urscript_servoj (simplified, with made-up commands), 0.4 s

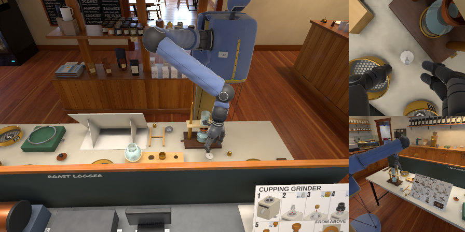R joints 113 35 -126 104 -64 12 23, 768 -226 907, 0 0 -100, -68 73 0, 64, tips 0 -44 176, 15 42 178, -15 43 178. Torso joints 670. Base. Camera 1480 -507 1763, -76 6 -65, 7 100 1
servoj([1.9677, 0.6107, -2.1932, 1.8173, -1.1244, 0.2178, 0.4022])
rq_move(147)
set_thumb([0.000, -0.044, 0.176])
set_index([0.015, 0.042, 0.178])
set_middle([-0.015, 0.043, 0.178])
set_torso([0.670])
set_base([0.000, 0.000, 0.0000])

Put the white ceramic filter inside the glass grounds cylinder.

servoj([1.9397, 0.6092, -2.1960, 1.8090, -1.1094, 0.1959, 0.4073])
rq_move(175)
set_thumb([0.000, -0.032, 0.176])
set_index([0.015, 0.030, 0.178])
set_middle([-0.015, 0.031, 0.178])
set_base([0.000, 0.000, -0.0006])
